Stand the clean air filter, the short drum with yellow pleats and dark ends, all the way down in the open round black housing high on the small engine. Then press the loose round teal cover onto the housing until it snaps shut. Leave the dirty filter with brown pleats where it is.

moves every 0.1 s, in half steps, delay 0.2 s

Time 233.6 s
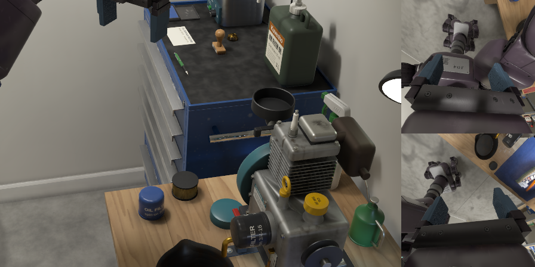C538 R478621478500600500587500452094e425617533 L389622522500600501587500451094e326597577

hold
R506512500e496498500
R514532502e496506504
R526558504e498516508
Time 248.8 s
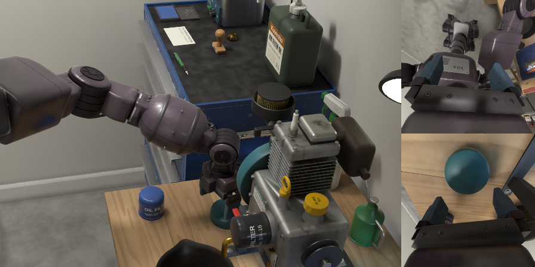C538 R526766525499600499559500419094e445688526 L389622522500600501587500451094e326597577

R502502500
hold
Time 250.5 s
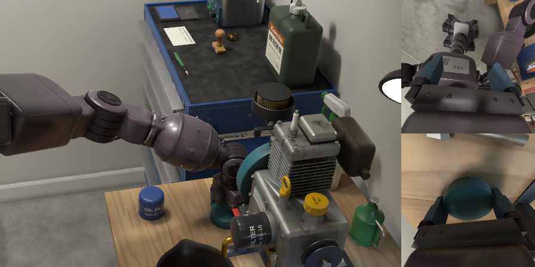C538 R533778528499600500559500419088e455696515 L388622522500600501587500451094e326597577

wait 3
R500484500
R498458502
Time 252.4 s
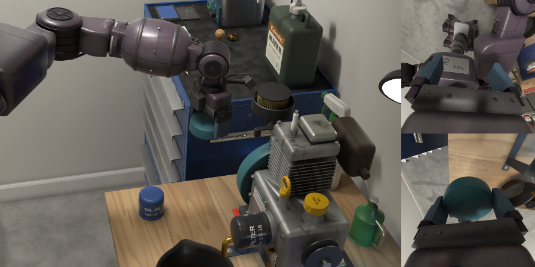C538 R517713541500600500559500419088e430659539 L389622522500600501587501451094e326597577

R506380498
R506380496e510430490
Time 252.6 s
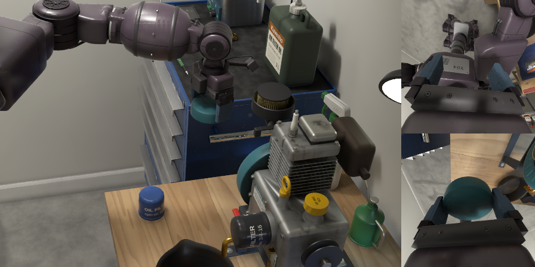C538 R517701541500600500559500419088e430653540 L389622522500600501587501451094e326597577

R510382494
R518384486
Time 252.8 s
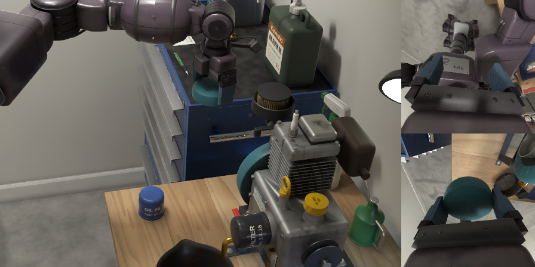C538 R517689541500600500559500419088e430646539 L389622522500600501587500451094e326597577

R538402468
R560422450
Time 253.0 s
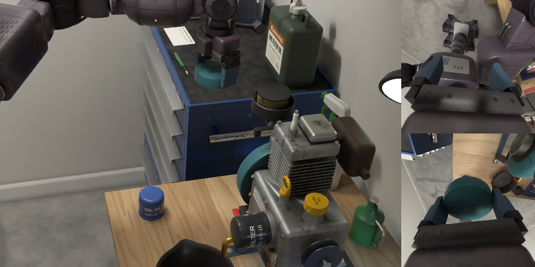C538 R518676540500600500558500419088e431639538 L389622522500600501587500451094e326597577

R578458434
R588484426
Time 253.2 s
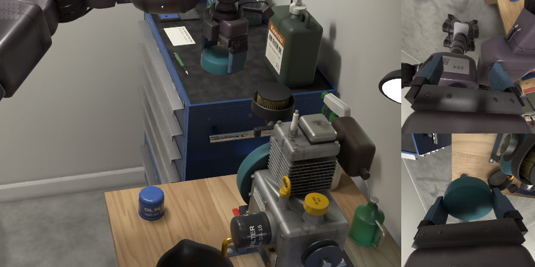C538 R522667536500600500558500419088e435634535 L388622522500600501587500451094e326597577

R588502426
R582506430502500498500
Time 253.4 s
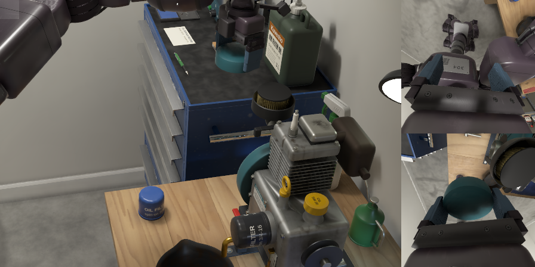C538 R530663529500600499558500419088e442631531 L389622522500600501587500451094e326597577

R568506442
R552508456
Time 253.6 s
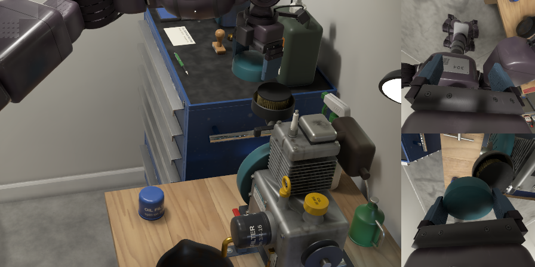C538 R539663522499600500559500419088e452631525 L389622522500600501587500451094e325597577

R530510474
R514514488
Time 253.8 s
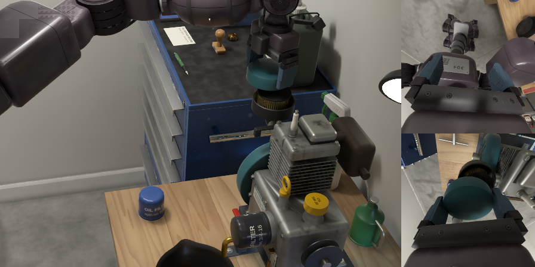C538 R546664516500600500558500419088e459631520 L389622522500600501587500451094e325597577

R502512498
R500508500
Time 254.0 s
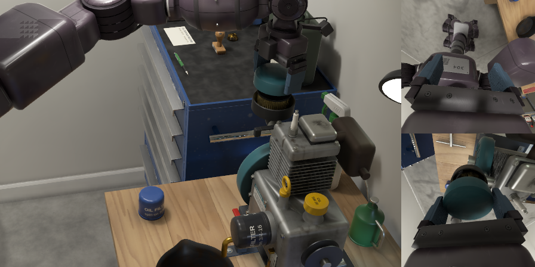C538 R549665513500600500558500419088e462632517 L389622522500600501587500451094e326597577

hold
hold
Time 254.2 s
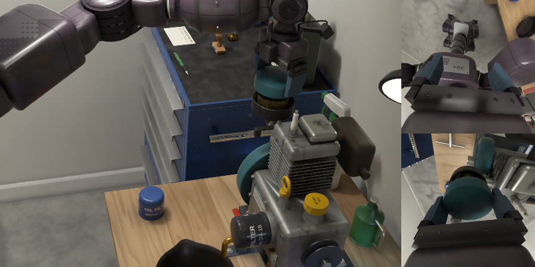C538 R549666513500600500558500419088e463633516 L389622522500600501587500451094e326597577

hold
R500514502
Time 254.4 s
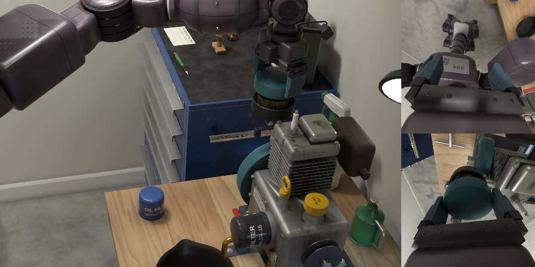C538 R549667513500600500558500419088e463633517 L389622522500600501587500451094e326597577

R500528504
R500534504
R500528502
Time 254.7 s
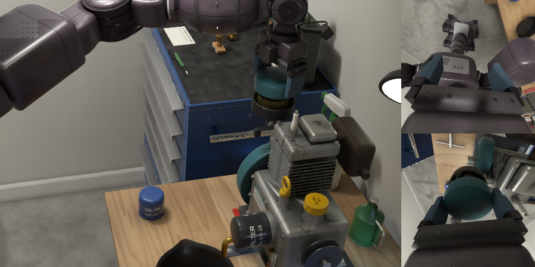C538 R549667513500600500558500419088e463633517 L389622522500600501587500451094e326597577

R500522498
R500518498
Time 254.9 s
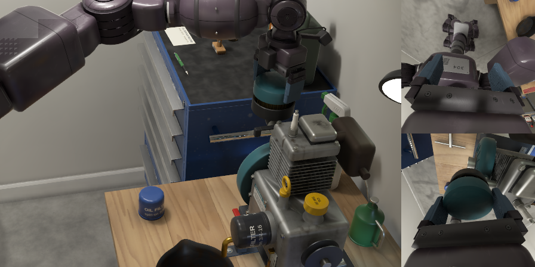C538 R549671514500600500559500419088e462635517 L389622522500600501587500451094e326597577

R500520500
R500528500
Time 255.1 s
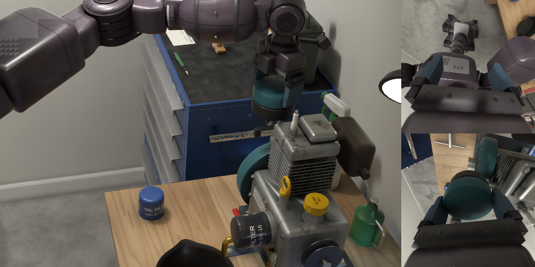C538 R549673514500600500559500419088e462637518 L389622522500600501587500451094e326597577

R500536500
R500542500
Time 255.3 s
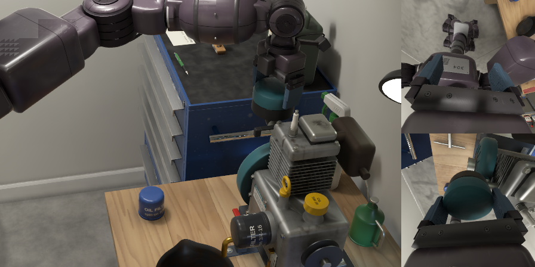C538 R549674514501600500559500419088e462637518 L388621522500600501587500451094e326597577

R500544500
R500542500
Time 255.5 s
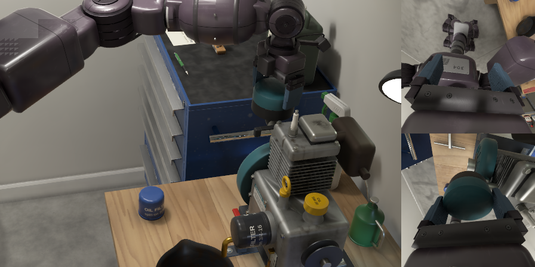C538 R549674514501600501559500419088e462637518 L388622522500600501587500451094e326597577

R500526500
R500512502
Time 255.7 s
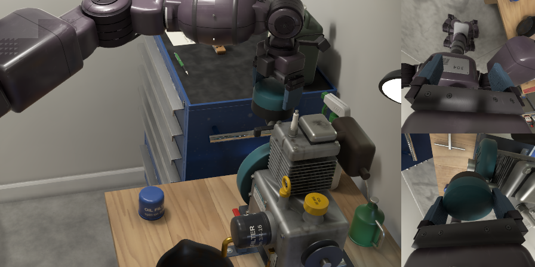C538 R549674514502600501558500419088e462637518 L388622522500600501587500451094e326597577

R500508502
hold
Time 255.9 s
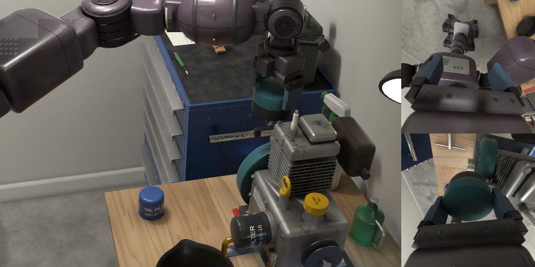C538 R549674514502600501558500418088e462638518 L388622522500600501587500451094e326597577

hold
hold
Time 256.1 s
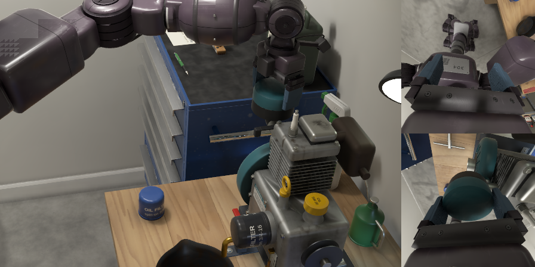C538 R549674514501600500558500418088e462637518 L389622522500600501587500451094e326597577

hold
R500502502
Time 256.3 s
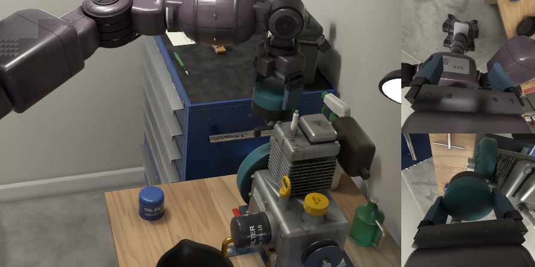C538 R549674514501600500558500418088e462637518 L389621522500600501587500451094e326597577

R500496502e498492498
Re500486496
R498494502
hold
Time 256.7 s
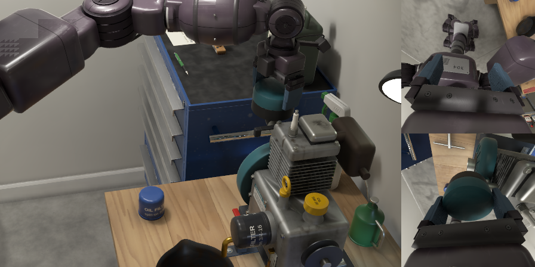C538 R549674514501600500558500418088e462637518 L389622522500600501587500451094e326597577

hold
hold
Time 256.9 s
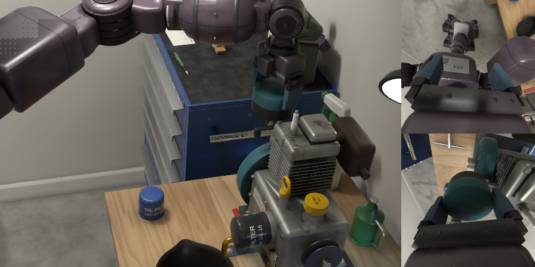C538 R549674514501600500558500418088e462636518 L389621522500600501587500451094e326597577

R498494502500498502510
hold
hold
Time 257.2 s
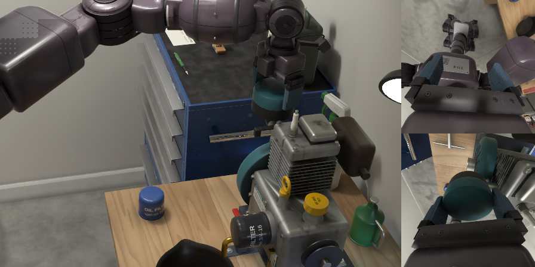C538 R549674514501600500558500418088e462636518 L389622522500600501587501451094e326597577

R500498500
R502500498
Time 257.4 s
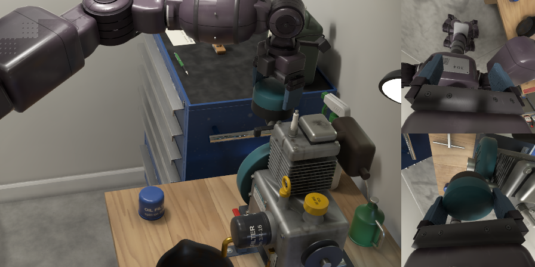C538 R549674514501600500558500419094e462636518 L389621522500600501587501451094e326597577

R500484498
R496460498
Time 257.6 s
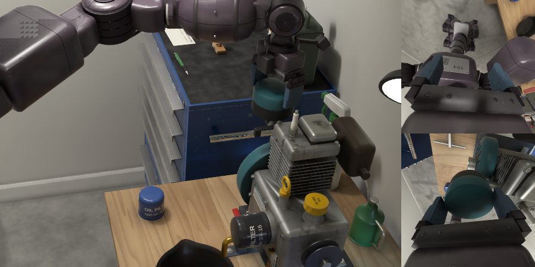C538 R549673514500600500559500419094e462636518 L389622522500600501587500451094e326597577

R484438490
R470432480
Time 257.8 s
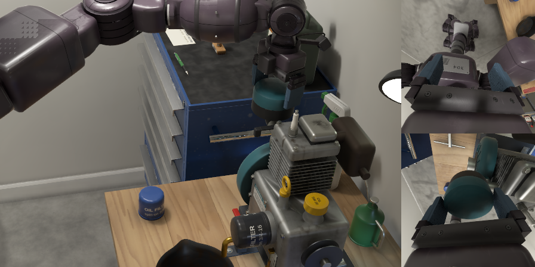C538 R549673514500600500559500419094e462635518 L389622522500600501587501451094e326597577

R462444474
R462460472
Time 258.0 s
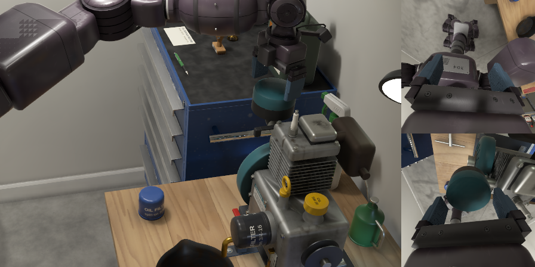C538 R548667513500600500559500419094e461632517 L389622522500600501587500451094e326597577

R468476476
R476482482
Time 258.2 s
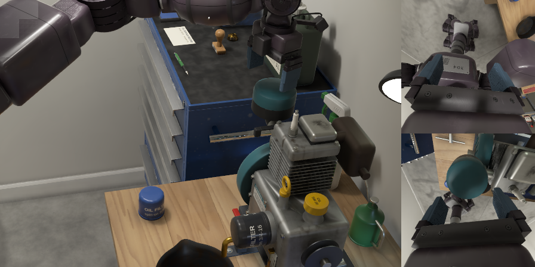C538 R544660510500600500559500419094e458628519 L389622522500600501587501451094e326597577

hold
R496496498
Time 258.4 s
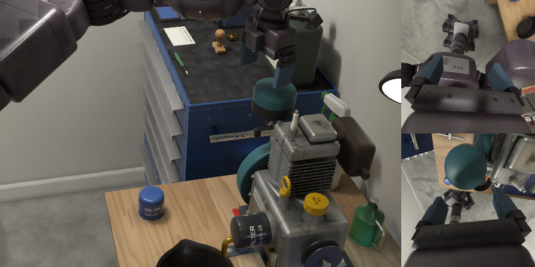C538 R540657508500600500559500419094e455626520 L389622522500600501587500451094e326597577

hold
hold
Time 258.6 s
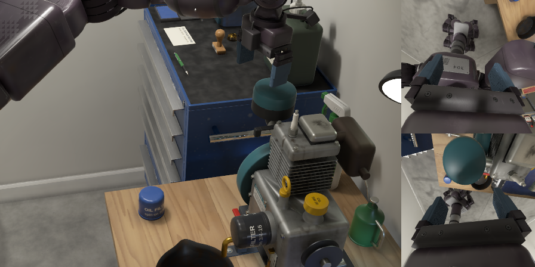C538 R539656507500600500559500419094e454625521 L389622522500600501587501451094e326597577

hold
hold
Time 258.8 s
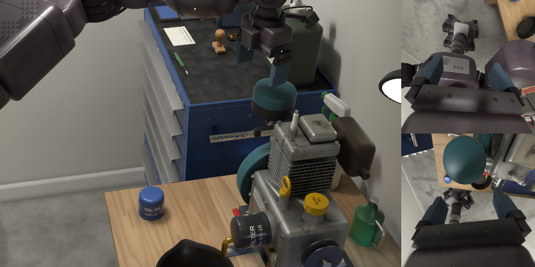C538 R539656507500600500559500419094e454625521 L389622522500600501587500451094e326597577

hold
hold
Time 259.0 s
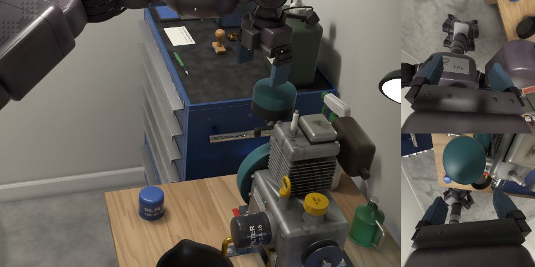C538 R539656507500600500559500419094e454625521 L389622522500600501587500451094e326597577

hold
hold
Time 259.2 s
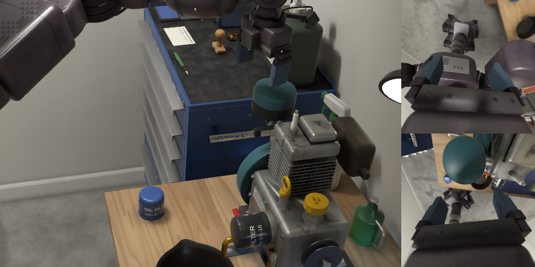C538 R539656507500600500559500419094e454625521 L389622522500600501587500451094e326597577

hold
hold
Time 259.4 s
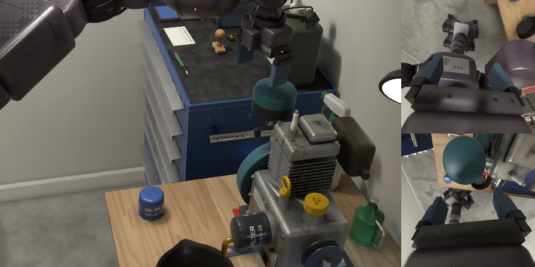C538 R539656507500600500559500419094e454625521 L389622522500600501587500451094e326597577

hold
hold
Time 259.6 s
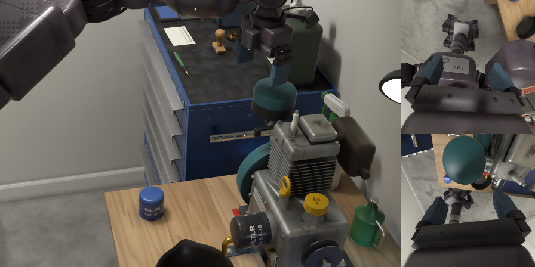C538 R539656507500600500559500419094e454625521 L389622522500600501587500451094e326597577

done
